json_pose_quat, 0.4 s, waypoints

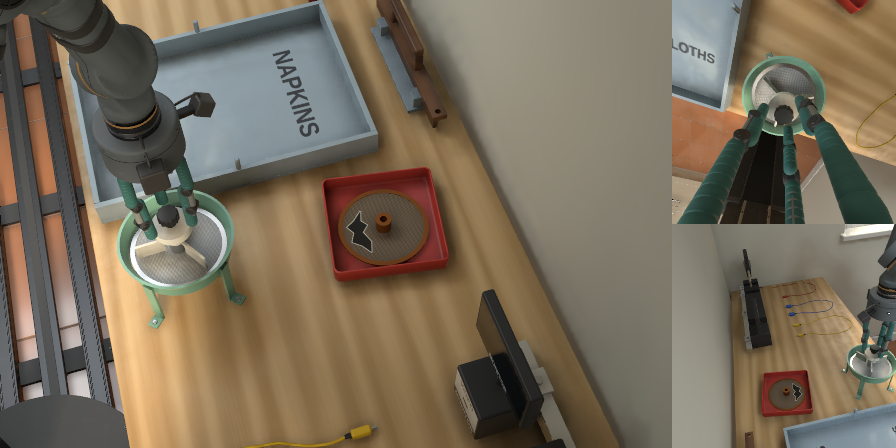R 389 72 167, 0 0 -100, 90 -43 0, 48. Camera 452 -657 1187, 12 53 -84, 96 -28 -4
{"arm": {"position": [0.389, 0.072, 0.167], "rotation": [0.000, 0.846, 0.533, 0.000], "gripper": 0.048}}

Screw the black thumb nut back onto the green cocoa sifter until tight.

{"arm": {"position": [0.390, 0.072, 0.231], "rotation": [0.000, 0.846, 0.534, -0.004], "gripper": 0.101}}
